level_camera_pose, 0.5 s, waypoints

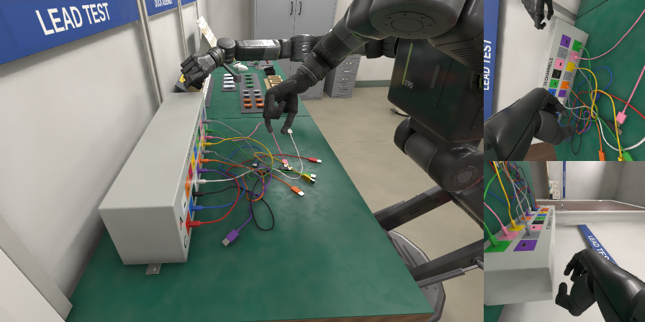R -195 258 813, -79 52 -32, 12 -38 -92, 6, tips 17 31 106, 18 62 108, 6 43 74, -10 40 66, -21 39 59. L 86 299 586, -14 86 -50, 97 1 -25, 9, tips 15 -30 124, 15 -64 126, 6 -43 74, -10 -40 66, -21 -39 59. Base. Camera 431, -1 56 83, 100 2 0
R451565453421552468512462408006t500500500i500500500m500500500r500500500l500500500 L521575397486586450597501475009t500500500i500500500m500500500r500500500l500500500 B500500500

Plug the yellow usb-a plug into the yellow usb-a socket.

Rt500499500 L531577389505586450599500511009r500500499
